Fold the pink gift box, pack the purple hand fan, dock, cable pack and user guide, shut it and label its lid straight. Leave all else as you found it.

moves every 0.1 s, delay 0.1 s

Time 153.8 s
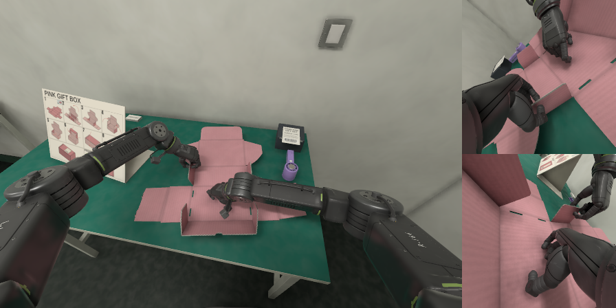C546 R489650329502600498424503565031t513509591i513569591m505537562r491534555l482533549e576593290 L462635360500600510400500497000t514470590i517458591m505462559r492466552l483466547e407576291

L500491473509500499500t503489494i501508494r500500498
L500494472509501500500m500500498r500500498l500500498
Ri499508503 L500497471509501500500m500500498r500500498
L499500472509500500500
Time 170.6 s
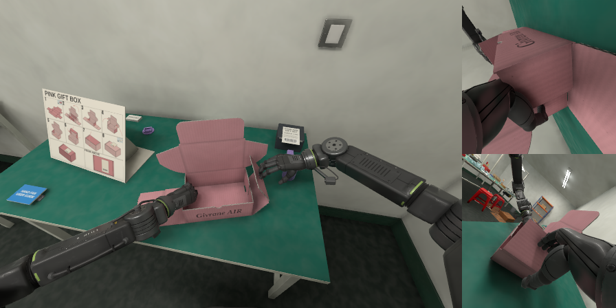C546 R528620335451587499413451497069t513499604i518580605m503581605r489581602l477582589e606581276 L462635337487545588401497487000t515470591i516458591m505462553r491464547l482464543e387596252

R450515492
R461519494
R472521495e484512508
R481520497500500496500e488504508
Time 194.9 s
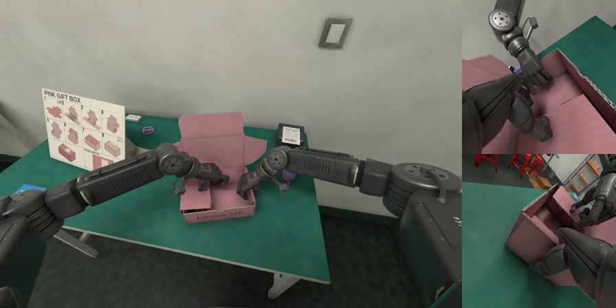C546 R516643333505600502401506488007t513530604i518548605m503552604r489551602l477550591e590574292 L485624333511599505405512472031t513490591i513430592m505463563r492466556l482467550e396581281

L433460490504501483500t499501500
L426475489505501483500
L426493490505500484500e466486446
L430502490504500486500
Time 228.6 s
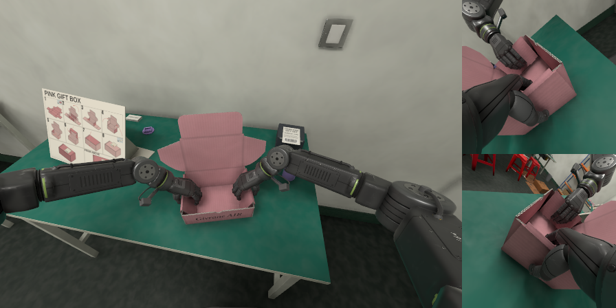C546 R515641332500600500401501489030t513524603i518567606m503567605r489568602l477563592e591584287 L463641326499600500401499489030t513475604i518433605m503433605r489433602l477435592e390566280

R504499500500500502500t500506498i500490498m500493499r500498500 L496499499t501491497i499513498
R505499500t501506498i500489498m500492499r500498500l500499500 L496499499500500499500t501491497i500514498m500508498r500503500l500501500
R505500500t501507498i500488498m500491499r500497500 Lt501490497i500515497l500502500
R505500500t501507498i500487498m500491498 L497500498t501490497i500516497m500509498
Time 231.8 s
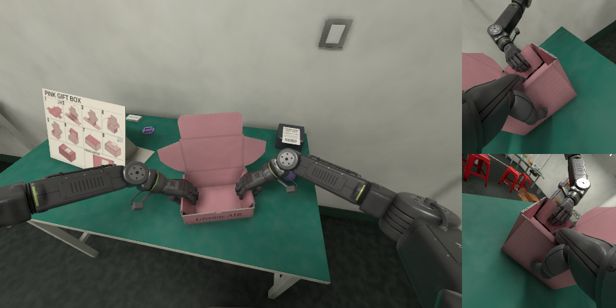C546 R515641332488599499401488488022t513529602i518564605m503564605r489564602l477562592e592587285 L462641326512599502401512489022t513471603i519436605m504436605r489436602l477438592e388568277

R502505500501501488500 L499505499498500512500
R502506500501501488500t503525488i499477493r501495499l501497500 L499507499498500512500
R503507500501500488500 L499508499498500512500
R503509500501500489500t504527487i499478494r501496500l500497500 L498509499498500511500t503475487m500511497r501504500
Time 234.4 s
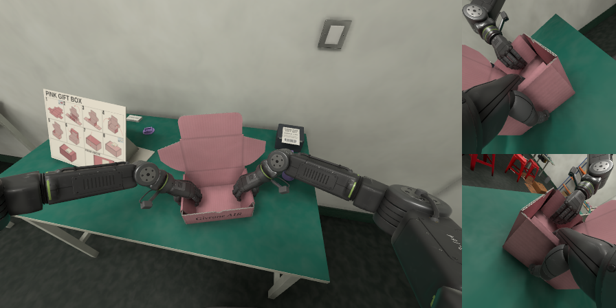C546 R514644333499600501401499489028t513524603i518565605m503565605r489564602l477561592e590586288 L463644327500600501401500489030t513476604i518434605m503434605r490435602l477438592e391567282

Rr500498499
Rt500503500l500500499
Rr500499500 L498507499
hold
Rt500502500i500497500m500497500 Lt500499500i500504500
Rt500501500i500499500m500499500r500499500 Li500501500m500501500
R503506500t500499500i500501500m500501500r500501500 L498506499t500501500i500499500m500499500r500499500l500499500
Ri500501500m500501500l500501500 Lt500501500i500499500r500498500l500498500
R503507500t500498500i500501500m500501500r500502500l500502500 L498507499t500502500i500499500m500498500r500498500l500498500
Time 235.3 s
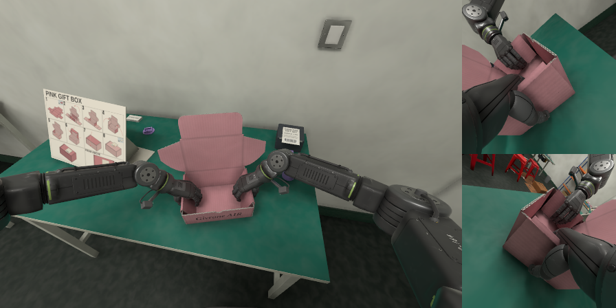C546 R514644333499600502401499489031t513523604i518567605m503567605r489566602l477561591e590586288 L463644327500600502401500489032t513477604i518432606m503432605r489433602l477437592e391567282

R502508500499501496500t500497500i500501500m500501500r500502500l500502500 L499508499498500503500t500503500i500498500m500498500r500497500l500497500
R501508500499501494500t500492500i500504500m500505500r500505500l500507501 L500508499498500505500t500508500i500495500m500495500r500494500l500493500
R500508499499501492500t500488500i500507500m500507500r500508500l499512500 L501509499497500507500t500513500i500493500m500493500r500492500l501492500
R500508499499500491500t500488500i499507500m500507500r500508500l501510500 L501509499497499508500i500494500m500493500r500494500l501495500
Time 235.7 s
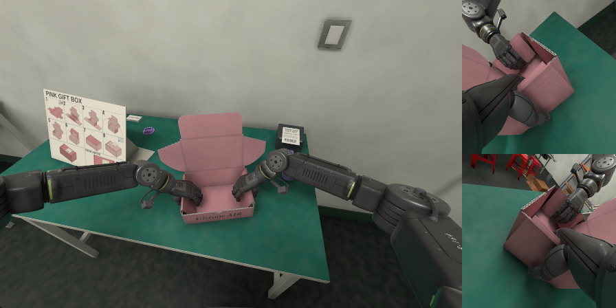C546 R514644333503600502401504489040t513518604i518571605m503571605r489570602l476567592e589585289 L462644327496600502401496489042t512482604i518427606m503428605r489428602l476432592e392566284

R499508499499500490500m500505500r500504500l501504500 L502508499497499509500t500510500r500499500l501497500
R499508499499500491500t500494500i500501500r500498500 L502508499497500509500t500506500i499500500r501503500l500498500e512495513
R498507499499500492500t500496500i500498500m501501500r500496500 L502507499497500508500t500501500i500501500m500502500r501501500e512494513
R498507499499500493500t500501500i500495500m500496500r501500500 L503507500497500508500i500504500m500505500
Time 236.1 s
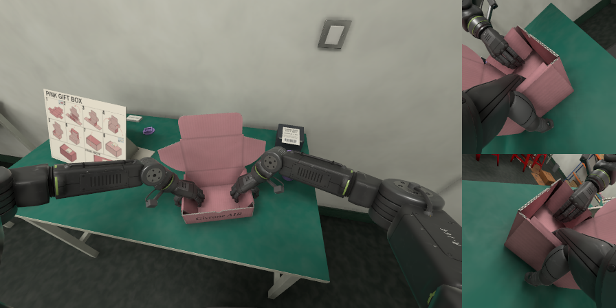C546 R515645334513599503401513489058t512507604i518576605m503577605r489575602l477573592e587584291 L462645327487599501402487489059t512495604i518423606m503422605r489425602l476427592e394564287

R497507499499500494500t500502500m500495500r500501500 L504507500t500498500
Ri500501500m500495500 Lt500497501i500499500m500501500
Rt501508500i500497500m500499500r500499500l500498500 Lt501485500i500505501m500503500r500503501
Rt501518499i500492500m500497500r500498500 Lt502471496i500513500m500507499r500504501
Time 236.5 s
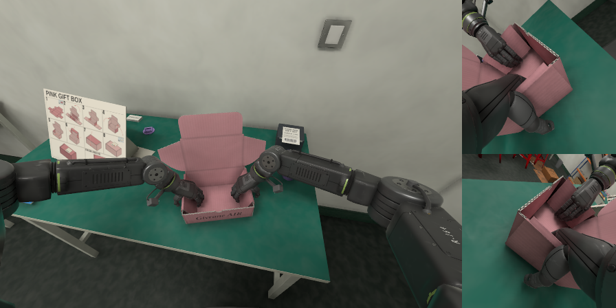C546 R515645334515599504402516489057t512505604i518575605m503575605r489576602l477573592e587583292 L462645327485599500402485489058t512495604i518424605m503424605r490424602l476427592e395563287

Rt502527497i500486500m500494500r500497500 Lt504460489i499521498m500511498r500506500
Rt501523497r500497500 Lt503469491i499518498m500509499
Rt501509500i500493500m500497500 Lt501489497i499511499m500505499
Rt500497502i500496500m500500499r500498500 Lt500502502i500505500m500501500r500503500
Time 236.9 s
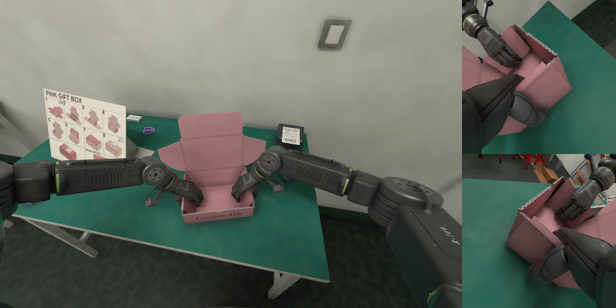C546 R515645334514599504402515488034t513525602i518571606m503572606r489573602l476571592e587584292 L462645327486599501402486490030t514472601i517429606m503428605r490429602l476427592e394563287

R496506498t500495502i500498500r500499500 L505506499497498505500t500503502i500503500r500502500
R499502498498501498500t500501499i500499500m500499500r500499500 L502503499497498502500t500500501i500501500m500501500r500501500
R501499499497501502500t500506498i500499500m500500501r500501500e502497500 L500499499497498498500t500497499i500501500m500501500r500499500l500499500
R503496499498502504500t500505498i500501500r500502500l500502500 L498496498498498496500t501496498i500499500m500499500l500498500
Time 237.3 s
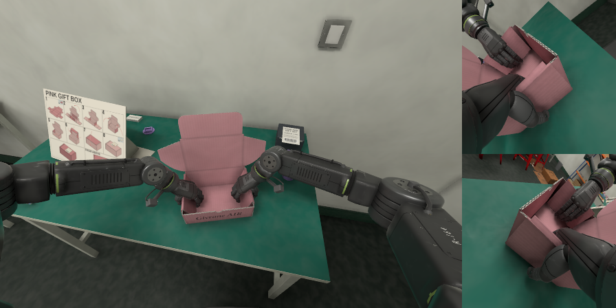C546 R515645333512599503402513488041t513519603i518573606m503573605r489572602l476571592e588583291 L462644327487599501401488490037t513477603i518427606m503427605r490428602l476427592e394563285

R505493499498502505500t500502499i500501500m500502500r500503500l501500500 L496494498499498495500t500498499r500498500l500499500
R505493499498502504500t500499500i500502500m500502500r500504500l500503500 L496494498499498496500t500500499i500498500m500498500r500497500l500498499
R504494499499501503500t500492501i500505500m500506499r500506500l500505499 L497494498500499497500t500508501i500495500m500495500r500494500l500495498
R502496499t500480502i500512499m500511499r500510500l500510497 L498496499t499522503i500488499m500488499r500490500l500491496
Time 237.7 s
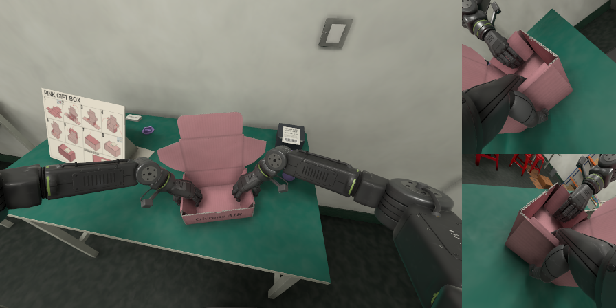C546 R516642332506600501401506489041t513522602i518576606m503576606r489576602l476574592e590583288 L461643326494600500401494489037t513474601i518425606m503425605r490426602l476425591e391564282

R501498499500500501500t500474502i500516497m500514499r500511500l500512495 L499497499t499527504i500485498m500483499r500488500l500488495
R501499499t500476501m500510500 L499499499t500526501i500488497m500483498
Rt500484499i500504499m500505500r500506500l500507496 Lt500518499i500496499m500494500l501495497
Rt500492499i500499501 Lt500510498m500501500r500496500
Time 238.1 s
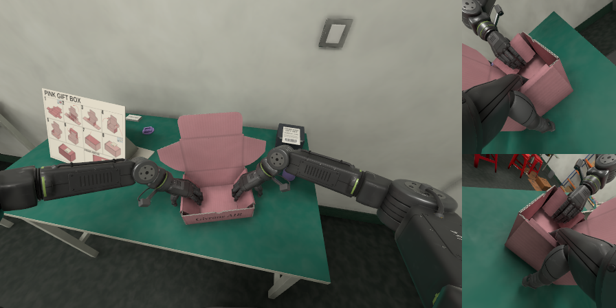C546 R516642332505600501401505489081t513495605i518591603m503590605r489588602l476585587e591583288 L461642326495600500401495489081t513503605i518409603m503406604r490413602l476413586e390564281

R501501499r500502500 L500501499i500502501m500504501r500496500
R501503499m500499501 L501503499m500503501r500496500l500501501
R500505499t500499500 L501505499t500501500r500499500
R499506499m500499500 L502506499r500501500l500501501
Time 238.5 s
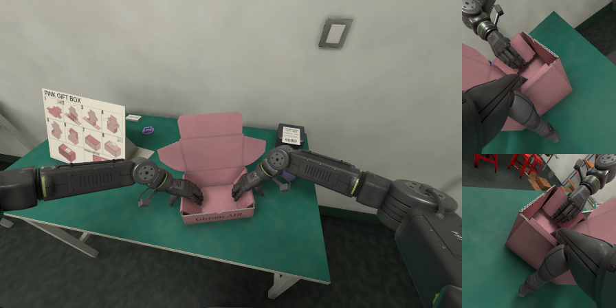C546 R516642332505600501401505489081t513490603i518589604m503590605r489590602l477586587e591583288 L461642326495600500401495488081t512510603i518410604m503409605r489408602l477412586e391564281

R498506499 L503506499l500499500
R497506499 L503506499
R497506499 L503506499
R497507498 L503507499i500501501
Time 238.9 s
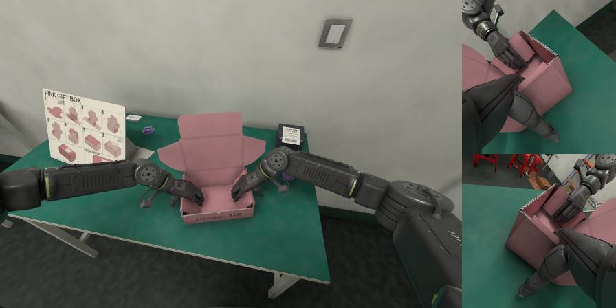C546 R515644333505600502401505489081t513489603i518589604m503589605r489590602l477586587e590584289 L462644326495600501401495488081t512510603i518410604m503410605r489410602l476413586e391565283

R498507498 L503508499
R499507498
hold
hold
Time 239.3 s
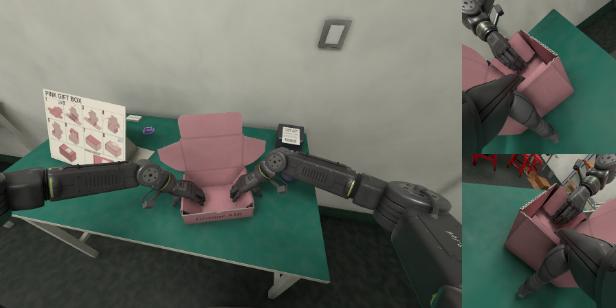C546 R515644333505600503401505489081t513489603i518589604m503590605r489590602l477586587e589584289 L462644327495600501401495488081t512510603i518411604m503410605r489410602l476413586e392565284

hold
R500506499 Lt501501500
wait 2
R501505499498500500500t500503501i500497501m500497500r500497500l500497502 L499505499498500499500i500507502m500503500r500503500l500503501
R502505499498500501500t500505501i500495501m500495500r500495500l500495502 L499504499498500498500i500509501m500505500r500506500l500504502
R502504499498500502500t500505501i500498500m500495500 L498504499498500498500i500503501l500504502
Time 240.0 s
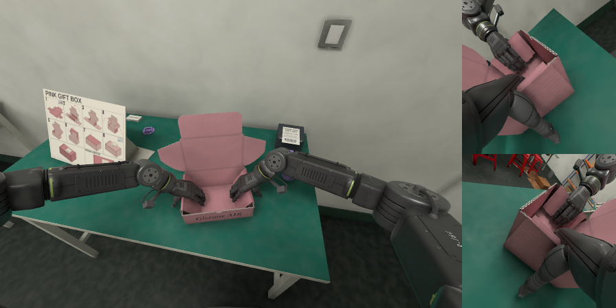C546 R515644333504600503401505489081t513490604i518587605m503588605r489588602l477584588e589585289 L462644327495600502401496488081t513511603i518413605m503412605r490411602l476416588e392566283

R502504499498500502500t500506500i500502499m500495500r500496500l500497501 L498504499498500498500t499500500m500505500r500506500l500505502
Rt500506500m500495500r500496500l500498501 Lm500505500r500506500l500505502
R501504499t500505500m500495500r500495500l501493503 Lm500505500r500501500l500506502
R501504499498500500500t500506500m500499500r500495500l501488502 Lt500492502i500504501m500501500r500502501l500496499
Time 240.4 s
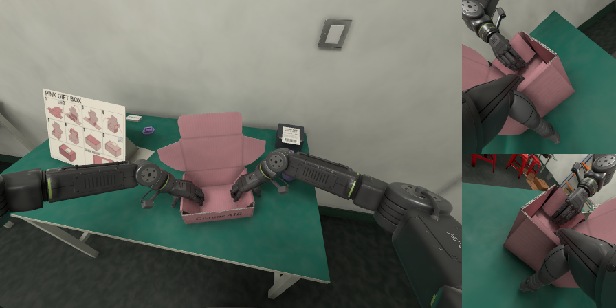C546 R515644333502600502401502489073t513498604i518584606m503583605r489583602l476580590e590585289 L462644327497600501401497489081t513511603i518415605m503417605r490418602l477424591e391566283

Rt500506500r500495500l501490502 Lt500476504i499513502m500505500r500504501
Rt500506500m500501500r500495500l500496500 Lt501460502i499521502m500509500r500506501
Rt500506500r500495500l500502500 Lt502460499i499521502m500510500
Rt500506500r500495500 Lt502470496i500521499m500513499r500504500l500503501
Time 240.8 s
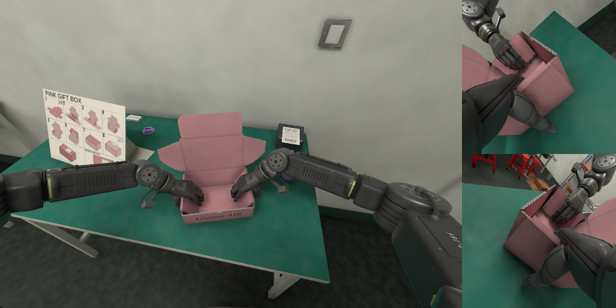C546 R515644333502600502401502489066t513505604i518584606m503582605r489577602l477571592e589585289 L462644327497600501401497489048t513484607i517424607m503423605r490422603l477422590e391566283

Rt500505500r500501500 Lt502477491i500538490m500524496r500504500l500503501
Rt500505500r500501500 L499504498498499499500t503474484i499537488m501528494
Rt500504500 Li499535489r500504499l500501500
Rt500504500 Lm501520495r500504499
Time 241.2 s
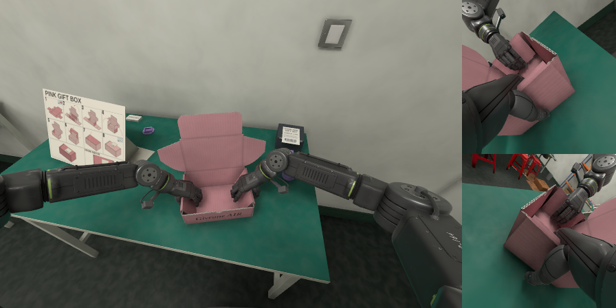C546 R515644333502600502401502489060t513511604i518585606m503583605r489578602l477573592e589585288 L463644327498600502401498489028t513476605i517435606m503435605r490426603l477427592e391566282

Lt503472486i500529491r500505499
Rt500503500 Li498528491m500518495r500506500
hold
Rt500502500 Lr500505500
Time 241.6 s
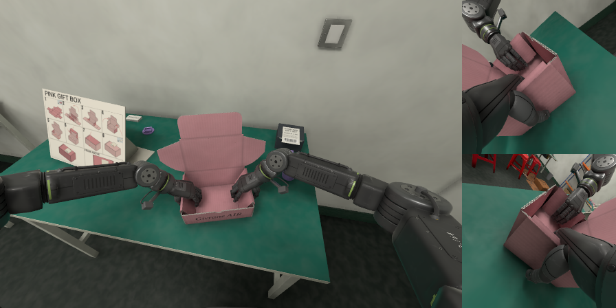C546 R515644333502600502401503489057t513514604i518585606m503583605r489578602l477573592e589585288 L463644327498600502401499488028t513476604i518435606m504435606r490432602l477429593e391566282

Rt500502500 L496503498r500505499
hold
R502504499t500502500 Lm501519494r500505499
hold
L495503498
R502504499t499502500
Ri499500500m500498500r500501500l500507498
Rt501514497i500493502m500494501r500499500
